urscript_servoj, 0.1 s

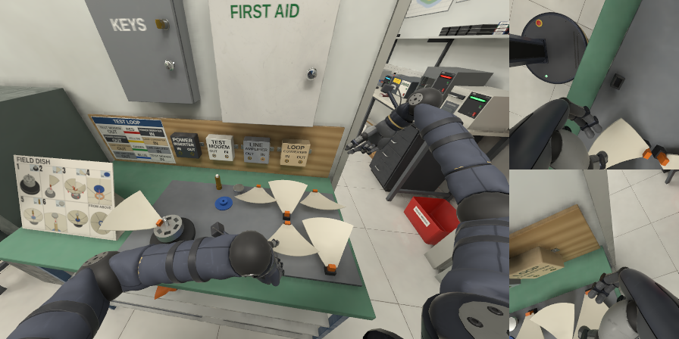R joints 61 69 -27 67 -96 96 -108, 552 -526 1151, 20 77 -61, 41 -63 -66, 41, tips 15 19 124, 23 75 125, 6 75 125, -10 40 66, -22 39 60. L joints 61 3 -83 119 -133 92 55, 353 -153 985, 52 -70 -49, 34 -35 87, 26, tips 15 -26 124, 24 -67 125, 7 -67 125, -10 -40 66, -21 -39 60. Torso joints 743. Base. Camera 133 -26 1469, 76 -24 -61, -30 -95 0
servoj([1.0620, 1.1995, -0.4692, 1.1736, -1.6830, 1.6788, -1.8840]) # right
rq_move(146) # right
set_thumb([0.015, 0.019, 0.124]) # right
set_index([0.023, 0.075, 0.125]) # right
set_middle([0.006, 0.075, 0.125]) # right
set_ring([-0.010, 0.040, 0.066]) # right
set_little([-0.022, 0.039, 0.060]) # right
servoj([1.0577, 0.0560, -1.4418, 2.0750, -2.3127, 1.6121, 0.9663]) # left
rq_move(187) # left
set_thumb([0.015, -0.026, 0.124]) # left
set_index([0.024, -0.067, 0.125]) # left
set_middle([0.007, -0.067, 0.125]) # left
set_ring([-0.010, -0.040, 0.066]) # left
set_little([-0.021, -0.039, 0.060]) # left
set_torso([0.743])
set_base([0.000, 0.000, 0.0000])

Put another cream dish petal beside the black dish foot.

servoj([1.0623, 1.1993, -0.4693, 1.1748, -1.6834, 1.6791, -1.8828]) # right
rq_move(145) # right
set_little([-0.021, 0.039, 0.060]) # right
servoj([1.0408, 0.0677, -1.4638, 2.0665, -2.3366, 1.5868, 0.9589]) # left
rq_move(186) # left
set_base([0.000, 0.000, -0.0002])
